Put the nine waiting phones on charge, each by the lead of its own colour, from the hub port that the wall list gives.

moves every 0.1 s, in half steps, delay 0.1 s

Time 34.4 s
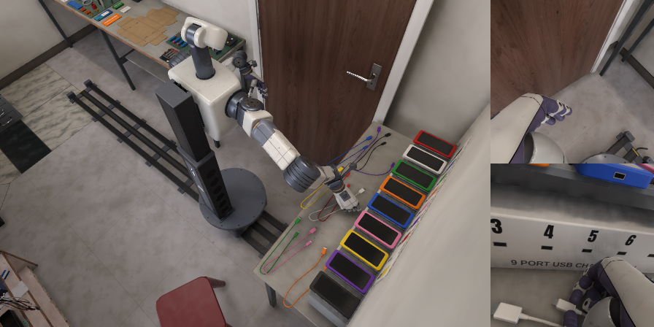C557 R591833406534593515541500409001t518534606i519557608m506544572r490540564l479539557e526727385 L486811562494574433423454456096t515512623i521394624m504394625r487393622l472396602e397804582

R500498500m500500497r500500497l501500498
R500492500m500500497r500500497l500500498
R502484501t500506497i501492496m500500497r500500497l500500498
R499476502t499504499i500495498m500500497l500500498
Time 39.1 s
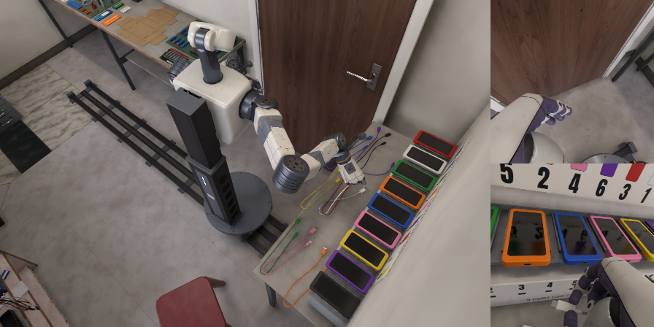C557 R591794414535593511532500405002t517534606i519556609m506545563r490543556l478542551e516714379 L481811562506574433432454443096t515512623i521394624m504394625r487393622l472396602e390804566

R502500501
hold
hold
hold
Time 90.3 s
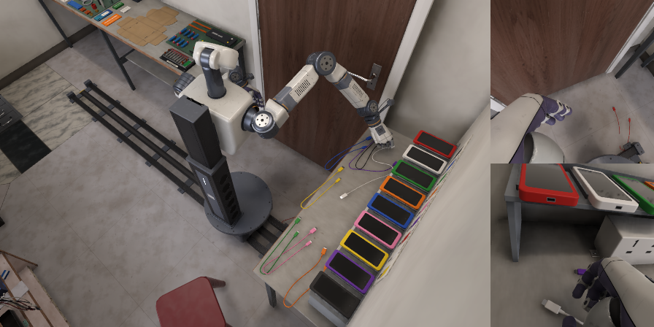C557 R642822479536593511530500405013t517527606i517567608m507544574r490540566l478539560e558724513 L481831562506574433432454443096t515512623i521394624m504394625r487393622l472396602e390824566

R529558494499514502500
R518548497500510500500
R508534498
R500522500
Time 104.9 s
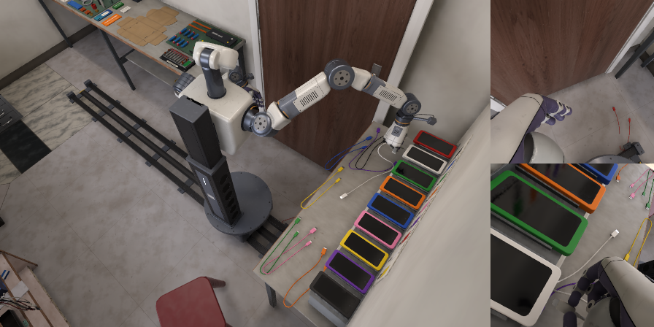C557 R642796455533593515438534429002t517533608i519554609m506545562r490543555l478542550e568708480 L482831562506574433432454443096t515512623i521394624m504394625r487393622l472396602e390824566

Rr500499501l501500501
Ri501495498
Rm500500501r500499501
R500504504498496499500
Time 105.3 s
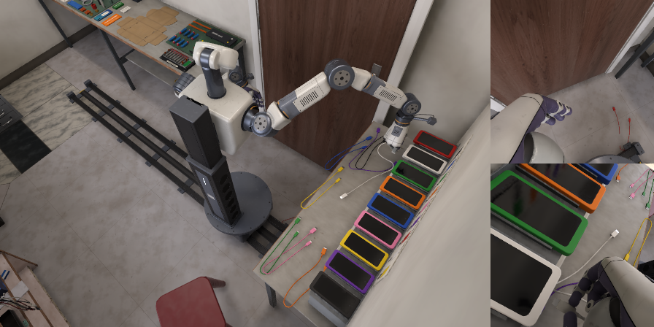C557 R642796455533593515438534429001t517533608i519554609m506544564r490543557l478542551e568708480 L482831562506574433432454443096t515512623i521394624m504394625r487393622l472396602e390824566

R500512512492484498500
R501518522487472495500
R502520524485466494500
R502520524485466494500
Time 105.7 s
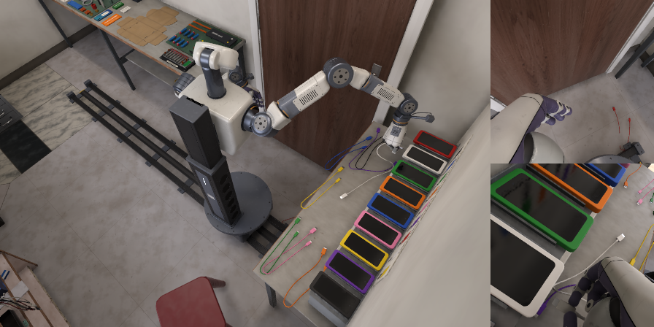C557 R642799457533593514447531421002t517533608i519555609m506545564r490542557l479542552e567708484 L482831562506574433432454443096t515512623i521394624m504394625r487393622l472396602e390824566

R501520522485468494500
R501522522485468494500
R503522523486468497500
R502522524486466497500m500500501r500500501l500499501
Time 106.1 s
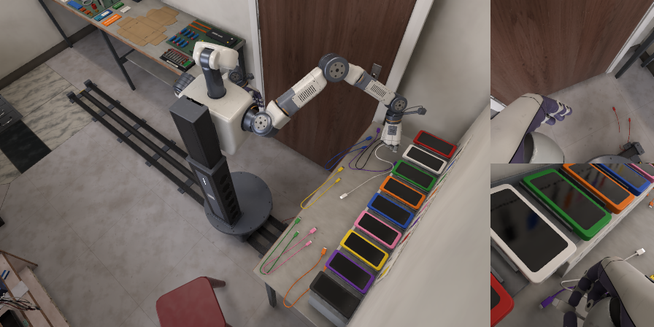C557 R642803462534593513469524408002t517533608i519555609m506545564r490542557l479542552e564709492 L482831562506574433432454443096t515512623i521394624m504394625r487393622l472396602e390824566

R500520523485466494500
R501520522485468494500
R504522521485468494500
R506526522485468494500
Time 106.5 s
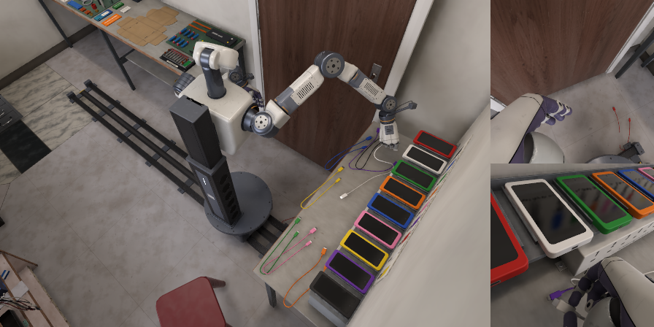C557 R643807466534593511493514401002t517533608i519555609m506545565r490542558l478541553e561712500 L482831562506574433432454443096t515512623i521394624m504394625r487393622l472396602e390824566

R505528519485468494500
R510536515487468495500
R518552501489474496500
R523568492492482498500
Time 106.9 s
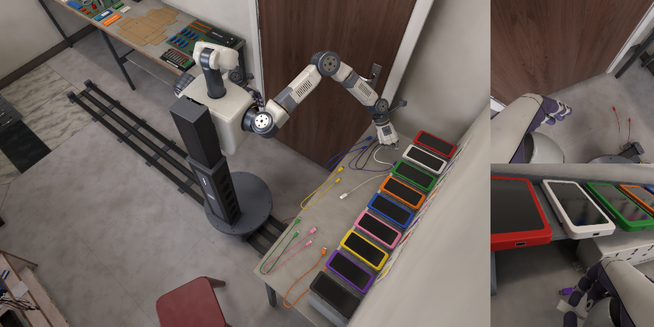C557 R644813470536593509517504401002t517533608i519555609m506545565r490542558l478541553e560717507 L482831562506574433432454443096t515512623i521394624m504394625r487393622l472396602e390824566

R519574490
R510568494
R502552497
R498532499
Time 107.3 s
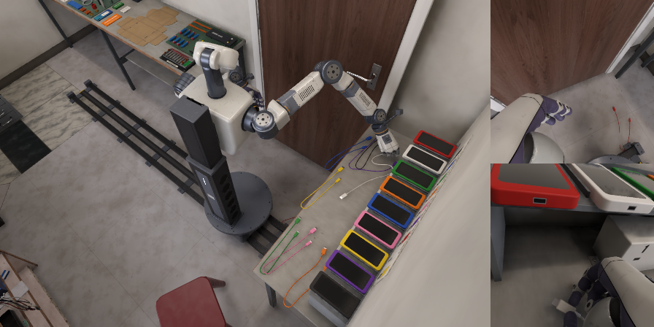C557 R648828469536593509524500403002t517533608i519555609m506545565r490542558l478541553e564731509 L482831562506574433432454443096t515512623i521394624m504394625r487393622l472396602e390824566

R500514500
R500504500
hold
Rt501506496i501494497
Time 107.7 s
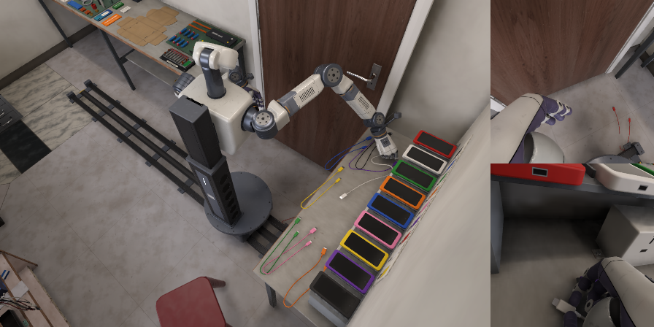C557 R648832469536593509524500403002t517533607i519555609m506545565r490542558l478541553e565734509 L481831562506574433432454443096t515512623i521394624m504394625r487393622l472396602e390824566

Rt500504498i500496499
Rt500501500i500499500
Rt500498500i500502500
Rt500496500i500504500
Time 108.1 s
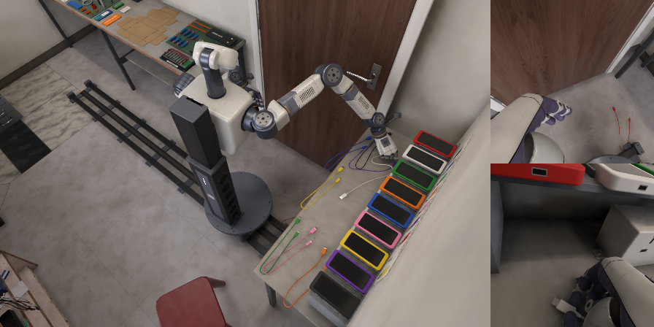C557 R648832469536593509524500403002t517533608i519555609m506545565r490542558l478541553e565734509 L481831562506574433432454443096t515512623i521394624m504394625r487393622l472396602e390824566

Rt500493500i499511499m500500501r500500501l500500501
Rt500491500i499512499m500499505r500498503l500499504
Rt500495499i499508499m500499507r500498504
Rt500501499i499502500r500498504l500500503
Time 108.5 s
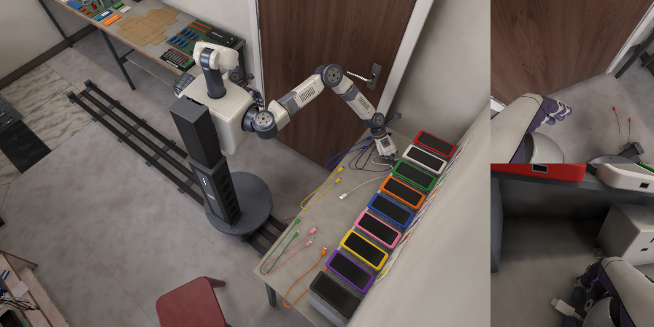C557 R648832469536593509524500403013t517526607i518565608m506544567r490542559l478540554e565734509 L482831562506574433432454443096t515512623i521394624m504394625r487393622l472396602e390824566

Rm500500504r500499503l500500502
Ri500499500
Rm500500502r500500502l501500502
Rr500501502l501499502
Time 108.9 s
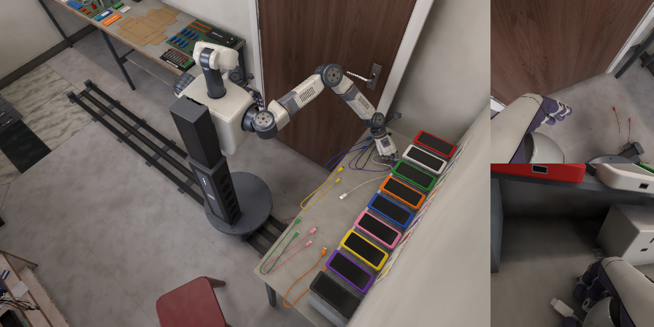C557 R648832469536593509524500403014t517527606i517567608m506543573r490539564l478540557e565734509 L482831562506574433432454443096t515512623i521394624m504394625r487393622l472396602e390824566

R500496500l501500501
R500486500l500499501
R496476502
R489466507
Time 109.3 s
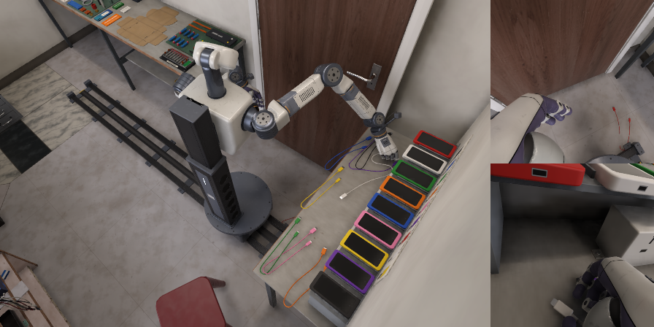C557 R648831469536593509524500403013t517527606i517567608m506543574r490540566l479539559e565733509 L482831562506574433432454443096t515512623i521394624m504394625r487393622l472396602e390824566

R482460511
R480458514
R480464514
hold
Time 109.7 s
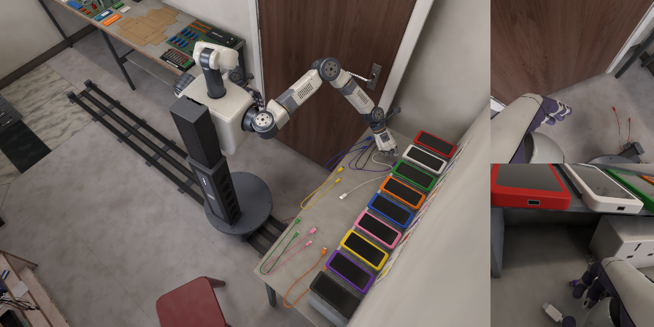C557 R645823471536593509524500403013t517527606i517567608m506543574r490540566l478539560e561726511 L482831562506574433432454443096t515512623i521394624m504394625r487393622l472396602e390824566

R496494502
hold
hold
hold
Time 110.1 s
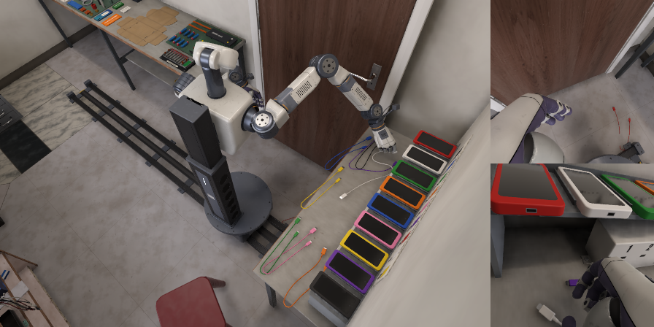C557 R643821472536593509524500403013t517527606i517567608m506543574r490540566l478539560e559724512 L482831562506574433432454443096t515512623i521394624m504394625r487393622l472396602e390824566

hold
hold
R513520505500514500500
R526538510500530500500
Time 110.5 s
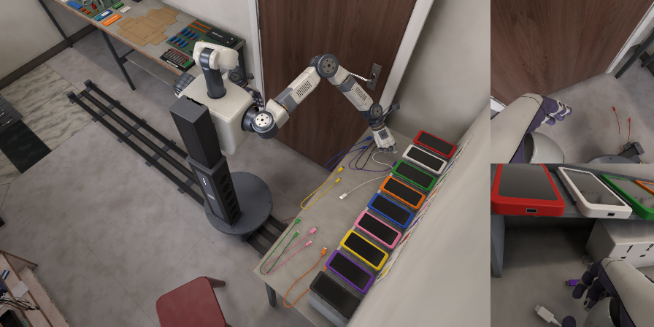C557 R643821472536593509524500403013t517527606i517567608m506543574r490540566l478539560e559724512 L482831562506574433432454443096t515512623i521394624m504394625r487393622l472396602e390824566

R528552511500534500500
R522550510500526500500
R511542504500516500500
R503530502
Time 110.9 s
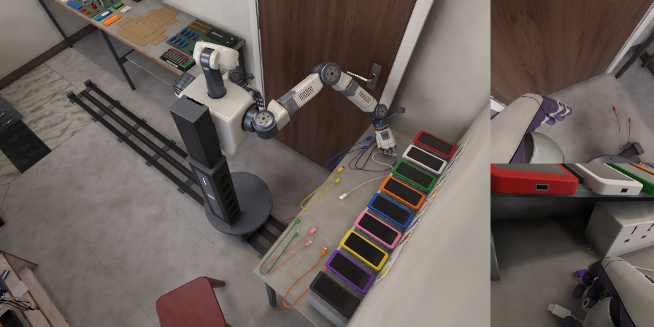C557 R648830474537593501504500400013t517527606i517567608m506543574r490540566l478539560e564737511 L482831562506574433432454443096t515512623i521394624m504394625r487393622l472396602e390824566

R500518500
hold
hold
hold
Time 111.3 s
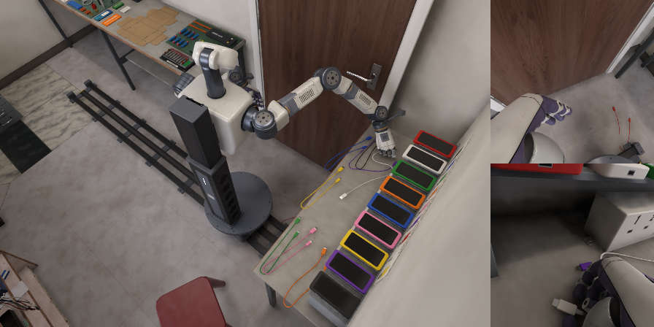C557 R649833474538593500501500400013t517527606i517566608m506543574r490540566l478539560e565741511 L481831562506574433432454443096t515512623i521394624m504394625r487393622l472396602e390824566

Rt500505500i500495500
hold
hold
Ri501495500
hold
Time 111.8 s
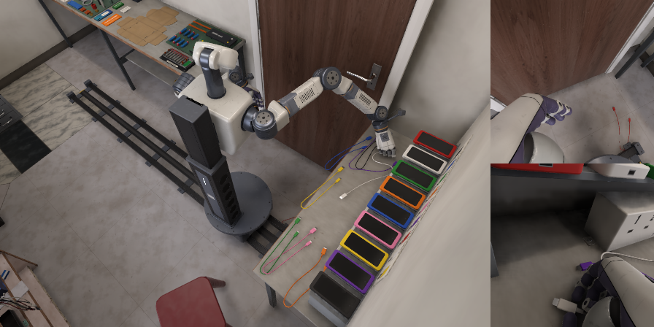C557 R649833474538593500501500400007t518531606i518562607m506543574r490540566l478539560e565741511 L481831562506574433432454443096t515512623i521394624m504394625r487393622l472396602e390824566

Rt499498501i500496501
Rt499497501i500496501
Ri500496501
Ri501495500
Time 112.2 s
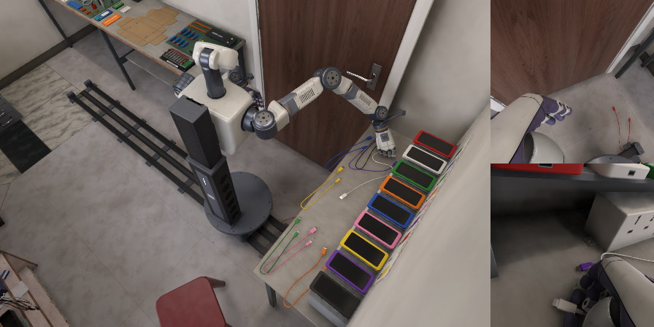C557 R649833474538593500501500400005t518531606i518557608m506543574r490540566l478539560e565741511 L481831562506574433432454443096t515512623i521394624m504394625r487393622l472396602e390824566

Rt500498500i501495500
Rt500501500i500499499
Rt500505499i500498498m500500498r500500499l500501498
Rt501508498i501495497m500500497r500500497l501500497
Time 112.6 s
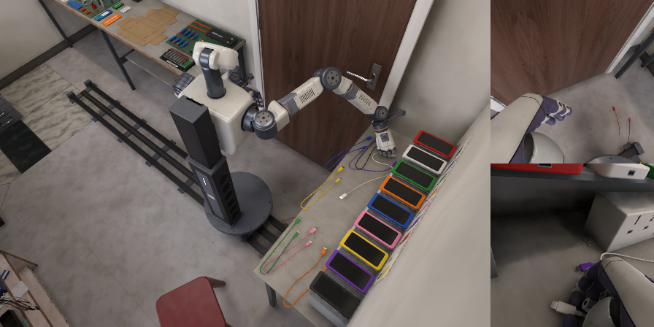C557 R649833474538593500501500400004t518530606i519555608m506543574r490540566l478539560e565741511 L481831562506574433432454443096t515512623i521394624m504394625r487393622l472396602e390824566

Rt500507497i501494496m500500497l501501497
R500502500t500506497i501491496m500500497r500500497l501501497
R500498500i501492496m500500497r500500497
R500490500m500500497l500500498
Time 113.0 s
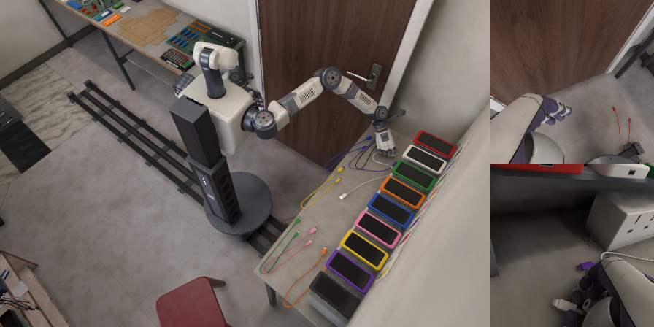C557 R649833474537593500501500400001t518534606i519555608m507544570r490540562l479540556e565741511 L482831562506574433432454443096t515512623i521394624m504394625r487393622l472396602e390824566

R501480498t500504498i502492496m500500497r500500497l500500498
R500470500t500501499i501495498m500500497l500500498
R500460500m500500497r499501498l500501498
R500466500m500501498
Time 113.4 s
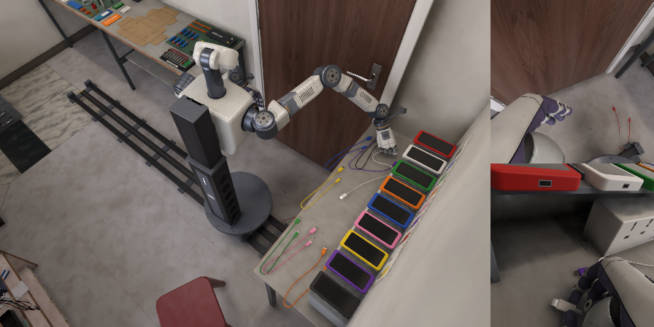C557 R649829474537593500501500400001t518534606i519555608m507544566r491540559l479540553e564738511 L482831562506574433432454443096t515512623i521394624m504394625r487393622l472396602e390824566

R500482500
Rr500501499
hold
hold
hold
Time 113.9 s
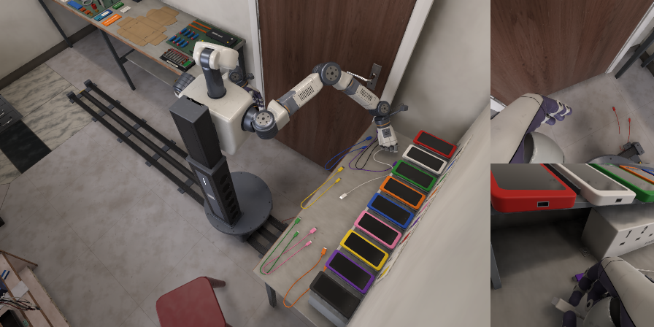C557 R649825474537593500501500400002t518533607i519555608m507545565r490542558l479541552e563734511 L482831562506574433432454443096t515512623i521394624m504394625r487393622l472396602e390824566

hold
R514502515500486500500
R531502530500472500500
R539502536500466500500
R540504535500466500500
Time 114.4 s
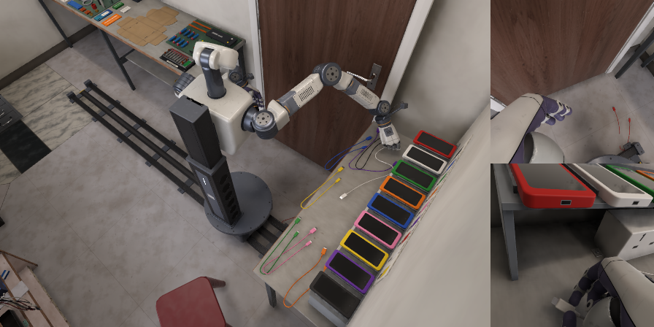C557 R653825478537593505514500401002t518533607i519555608m507545565r490542558l479541552e564734510 L482831562506574433432454443096t515512623i521394624m504394625r487393622l472396602e390824566

R538504534500466500500
R537504535500464500500
R538502538501464498500
R534504533501468498500
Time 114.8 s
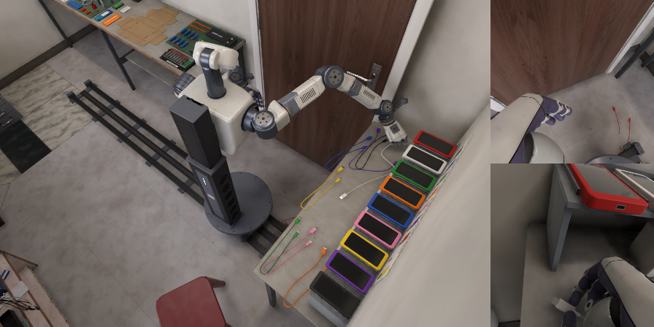C557 R661826486534593514538500408002t518533607i519555608m507545565r490542558l479541552e566735508 L482831562506574433432454443096t515512623i521394624m504394625r487393622l472396602e390824566

R516514512500476500500
R502524489500486500500
R493530480500494500500
R492526486
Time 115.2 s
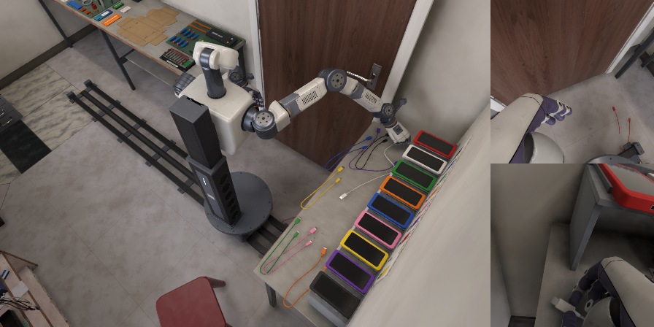C557 R664830487532593519552500414002t518533607i519555608m507545565r490542558l479541552e568737504 L482831562506574433432454443096t515512623i521394624m504394625r487393622l472396602e390824566

R495516493
hold
Rt499503497
hold
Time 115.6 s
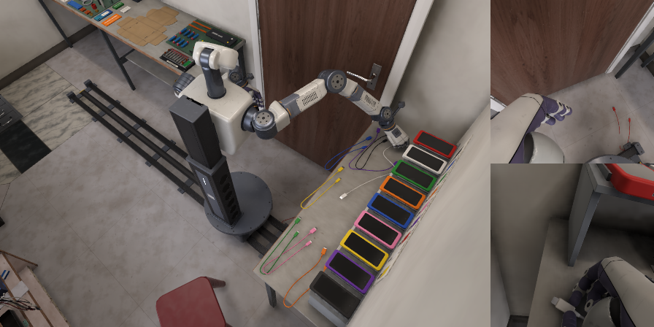C557 R663832486532593519552500414002t519533607i519555608m507545565r490542558l479541552e569739504 L482831562506574433432454443096t515512623i521394624m504394625r487393622l472396602e390824566

Rt499502498i500497499
Rt500501500i500499500
Rt500499500i500501500
Rt500496501i500503500
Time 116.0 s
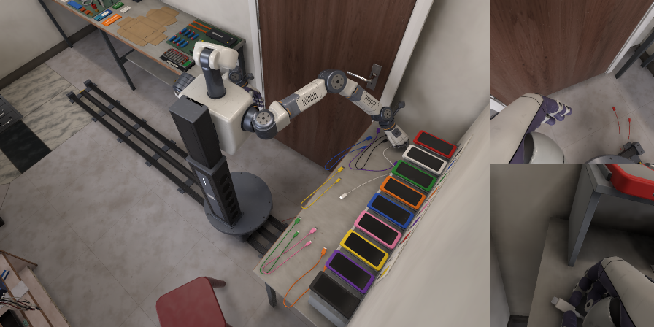C557 R663832486532593519552500414002t519533607i519555608m507545565r490542558l479541552e569739504 L482831562506574433432454443096t515512623i521394624m504394625r487393622l472396602e390824566

Rt500494501i500505500
Rt499490501i499511499m500499504r500500503l500498502
Rt499495499m500500506r500500504l501497503
Rt499500499i499506500m500499507r500499503l500499505
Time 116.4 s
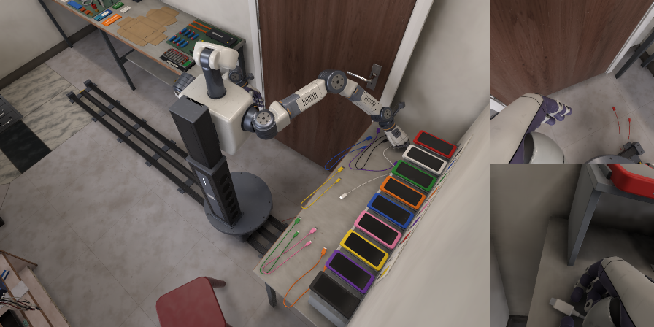C557 R663833486532593519552500414014t518525608i518563608m507544567r490542559l478540553e569739504 L482831562506574433432454443096t515512623i521394624m504394625r487393622l472396602e390824566

Rt499503499m500500505r500500502l500500504
Rr500500502
Rm500500502r500500502l501500502
Rt500501500r500500502
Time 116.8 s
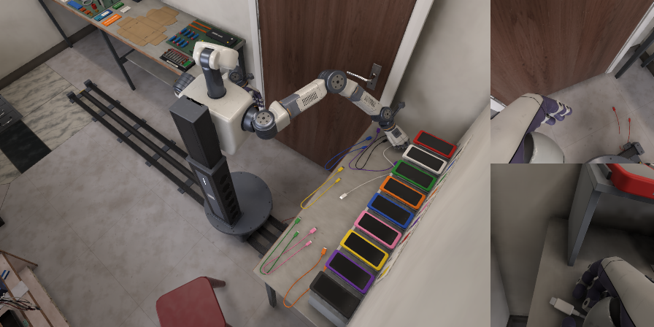C557 R663833486532593519552500414014t517526607i518567608m507544573r490541563l478539558e569739504 L482831562506574433432454443096t515512623i521394624m504394625r487393622l472396602e390824566

R499498502r500500502l500500501
R499490502r500500502l500500501
R497478501
R490466501r500499501
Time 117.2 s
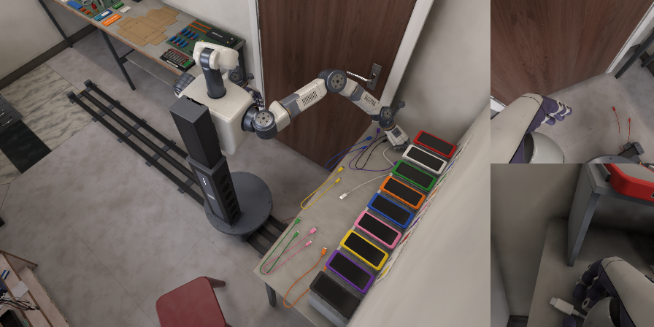C557 R663831486532593519552500414013t517527607i517567608m507543574r490541565l479539559e569738505 L482831562506574433432454443096t515512623i521394624m504394625r487393622l472396602e390824566

R484458504r500499501
R477456508
R475460507
R484474504
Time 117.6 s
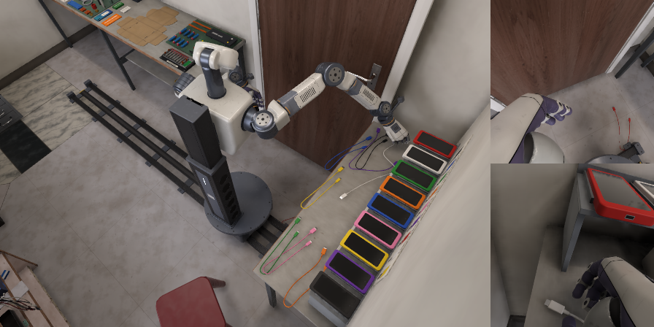C557 R659823487532593519552500414013t517527607i517567608m507543574r490540566l479539560e566730506 L482831562506574433432454443096t515512623i521394624m504394625r487393622l472396602e390824566

hold
R500500500
hold
hold
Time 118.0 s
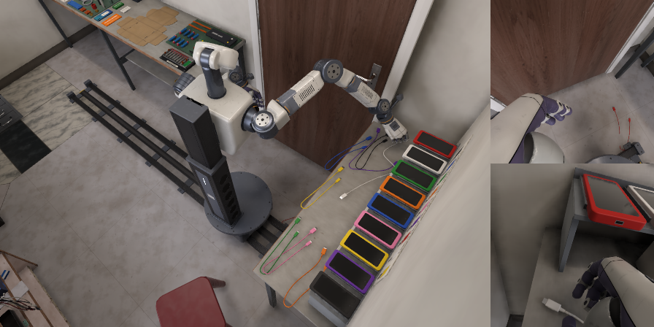C557 R658821487532593519552500414013t517527607i517567608m507543574r490540566l479539560e564727507 L482831562506574433432454443096t515512623i521394624m504394625r487393622l472396602e390824566

R516524500500504500500
R533548498500510500500
R532558497500512500500
R522548499
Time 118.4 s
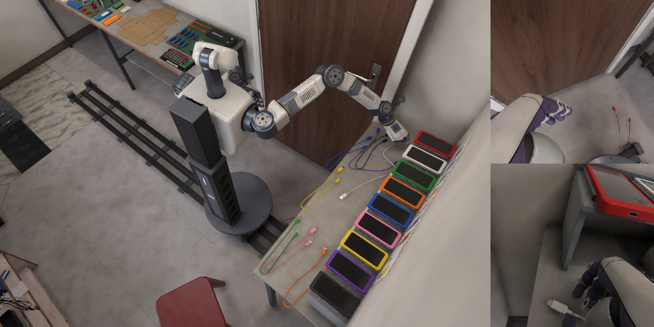C557 R662827487533593518548500412013t517527607i517567608m507543574r490540566l479539560e566733506 L482831562506574433432454443096t515512623i521394624m504394625r487393622l472396602e390824566

R507534500
R501522498
R500512500
hold
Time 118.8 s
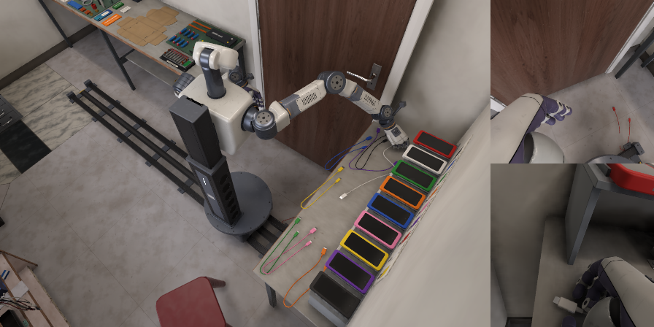C557 R663833487533593517546500411013t517527606i517567608m507543574r490540566l479539560e568741505 L481831562506574433432454443096t515512623i521394624m504394625r487393622l472396602e390824566

R500506500
hold
R500506500500502500500t500504500i500495500
hold
Rt500504500i500495500
Rt500503500i501495500
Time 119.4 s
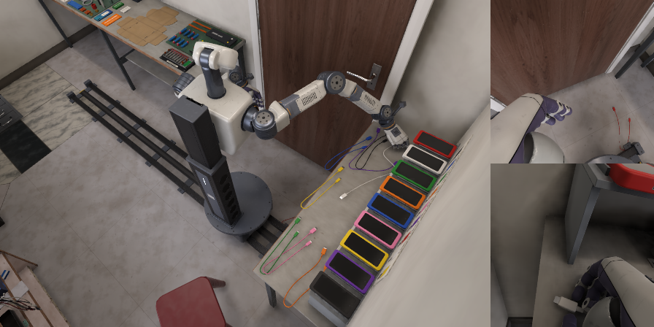C557 R663833487534593517546500411008t518530606i518563608m507543574r490540566l479539560e568741506 L481831562506574433432454443096t515512623i521394624m504394625r487393622l472396602e390824566

Ri501495500
Rt500502500i501495500
R500504500t499503500i500495500
Rt500503500i500498500
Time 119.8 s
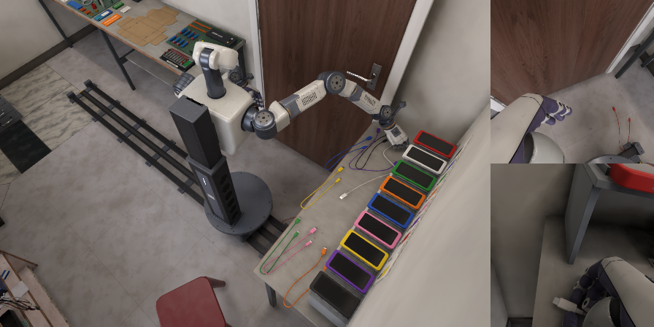C557 R663833487534593517546500411003t518532606i519558608m507543574r490540566l479539560e568742506 L481831562506574433432454443096t515512623i521394624m504394625r487393622l472396602e390824566

Rt500501499i500498499
Rt501504498i501496497m500500497r500500497l500500498
R500504500t500506497i501493496l501500497
R500498500m500500497r500500497
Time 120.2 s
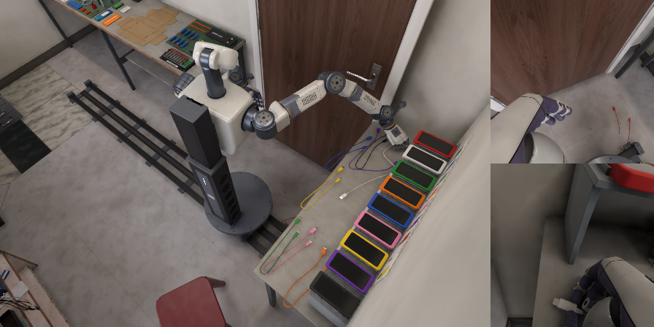C557 R663833487534593517546500411002t518534606i519557607m507544573r490540564l479539559e568742506 L482831562506574433432454443096t515512623i521394624m504394625r487393622l472396602e390824566

R500492500t500507497i501492496m500500497r500500497l501501497
R500484500t501505499i502493497m500500497r500500497
R500476500t501502500i501495498m500500497r500500497l500500498
R500464500i501496498m500500497r500500497l500500498
